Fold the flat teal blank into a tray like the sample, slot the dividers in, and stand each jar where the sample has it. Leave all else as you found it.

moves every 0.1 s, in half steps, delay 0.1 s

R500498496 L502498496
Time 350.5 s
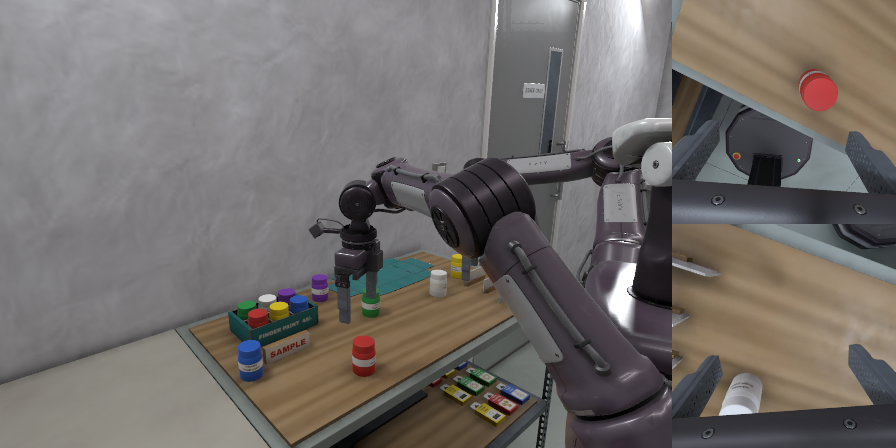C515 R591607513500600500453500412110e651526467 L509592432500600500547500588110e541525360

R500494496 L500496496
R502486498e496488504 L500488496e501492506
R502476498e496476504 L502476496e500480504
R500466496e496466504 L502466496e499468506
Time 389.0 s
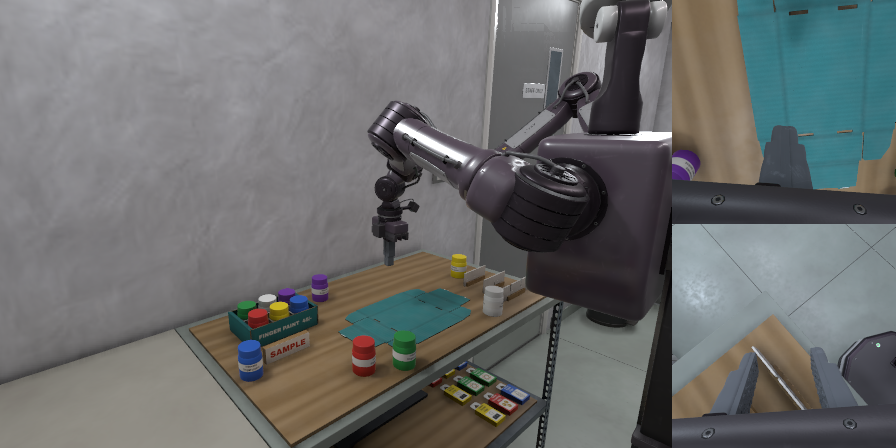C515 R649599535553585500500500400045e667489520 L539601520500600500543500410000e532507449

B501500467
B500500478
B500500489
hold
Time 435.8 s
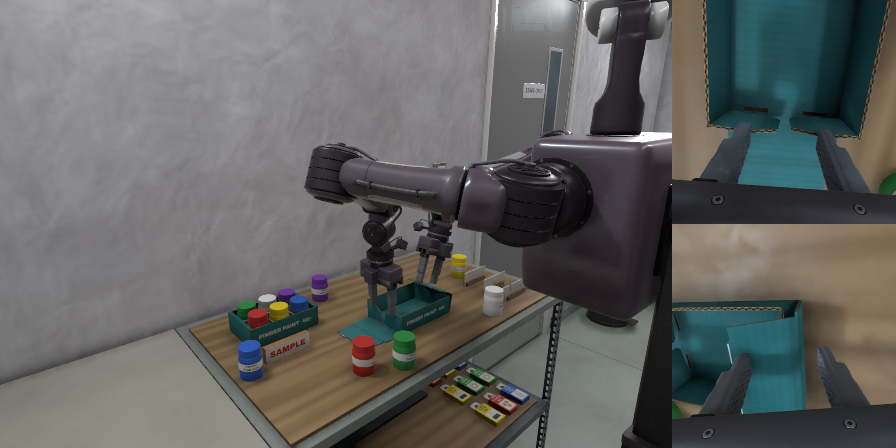C515 R563619526474594480574533559057e651525531 L528622492506600505561501421057e499524425

R485518488486500516481
R489522489491500505500
R493522493504498484479
R495528493514498465500
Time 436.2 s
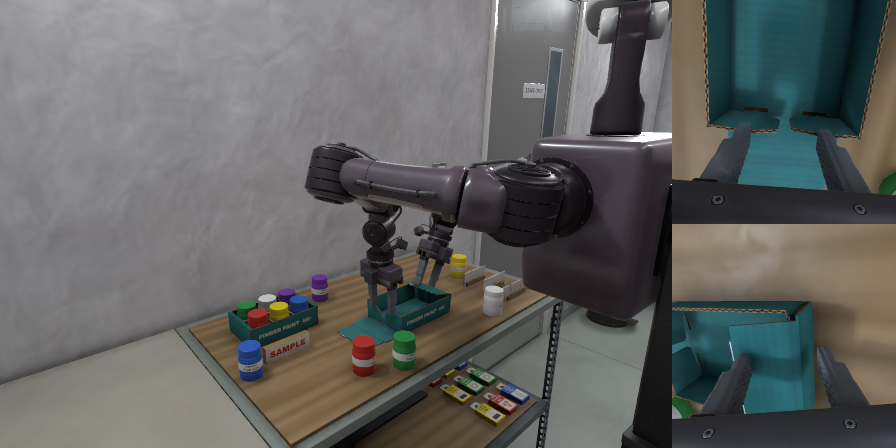C515 R561622525470592474572540556043e649529531 L528622492505600505561501421057e499524425

R495532495519498454500
R496534498520496450500
R500530498519496454500
R502526498516498466500
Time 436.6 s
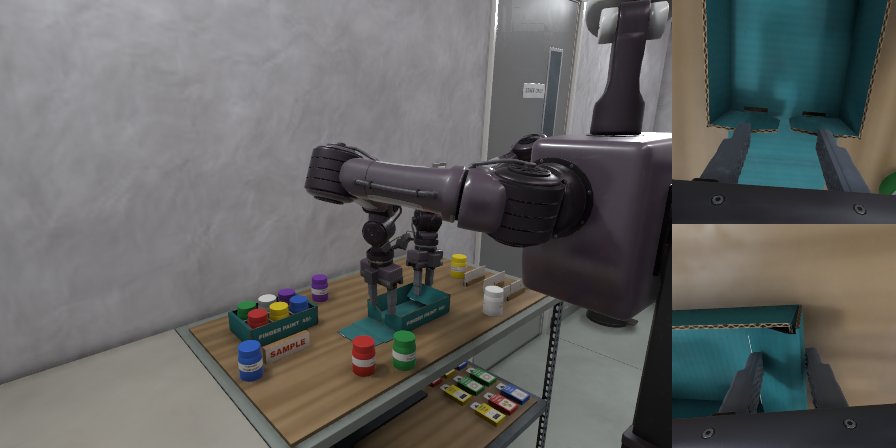C515 R560629524502599487579507562036e623527522 L528622492506600505561501421057e499524425

R504518500512498479486
R507510505
R511504507502500498490
R513500510498500504475
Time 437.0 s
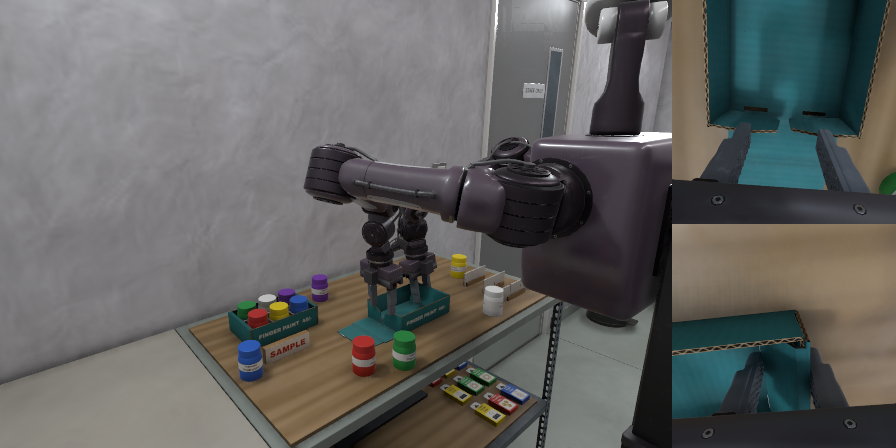C515 R561632524515599494578492562035e616529518 L528622492506600505561501421057e499524425

R511500507495500505490
R509498505495502505490
R505496505495502507474
hold
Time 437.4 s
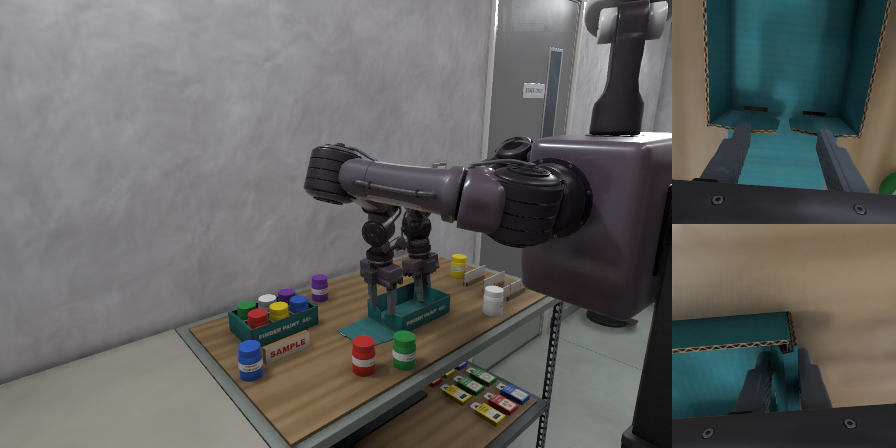C515 R563631526510599490579499562013e623528522 L528622492506600505561501421057e499524425

hold
hold
R500498500
hold
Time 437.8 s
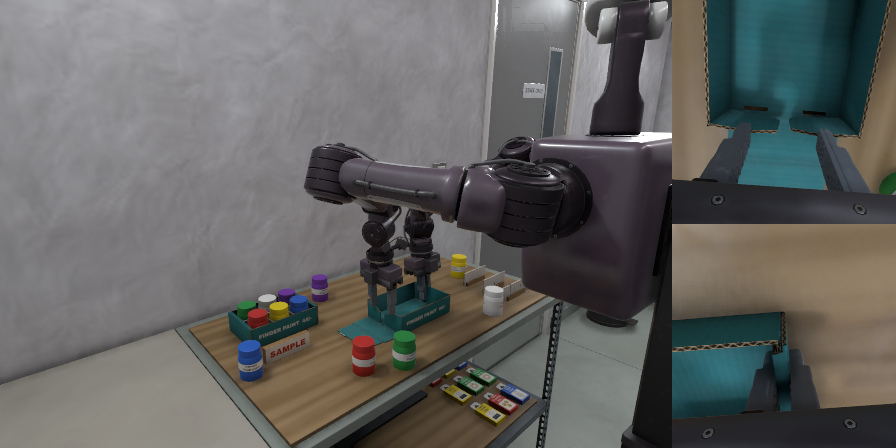C515 R563632526509599489579500562008e623528522 L528622492506600505561501421057e499524425

hold
L501508494498500500507
L503496494498502502460
L509472495504516504460
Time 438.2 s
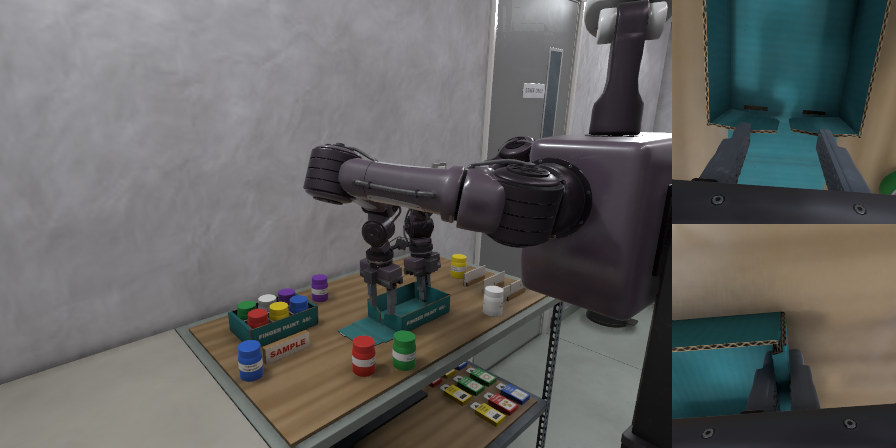C515 R563632526509599489578500562008e623528522 L528622491505600504561500421058e499523425

L520450498509532507460
L542458501515548512460
L562482503518560516460e512478518
L570496506518564520466e519480530
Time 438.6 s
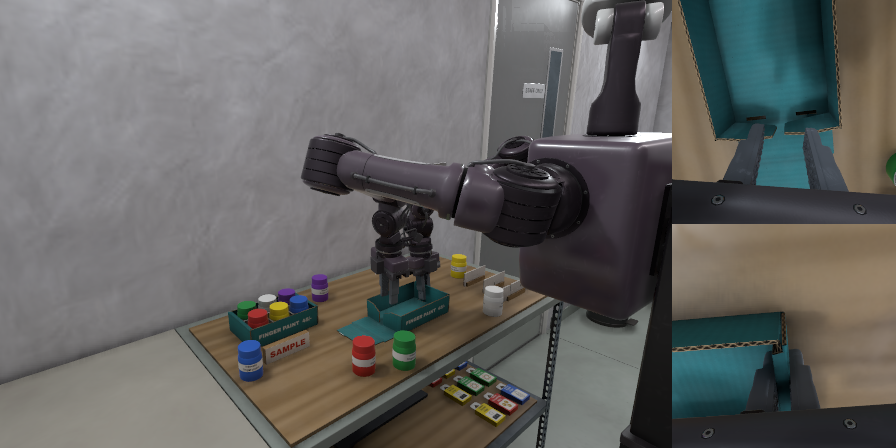C515 R563631526509599489579500562008e623528522 L534615492501599512536511407027e499519423

L570498508518566522500
L570500506515566526500
L568496506513564528500
L568496504513562530500
